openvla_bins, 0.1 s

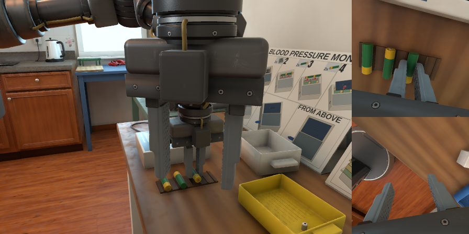R 18 50 239, 1 95 32, 95 9 -29, 54. L 40 119 543, 0 95 32, 96 -10 28, 13. Camera 310, -1 -95 -32

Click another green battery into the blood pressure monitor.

128 128 128 128 128 128 126 127 111 129 128 128 128 0
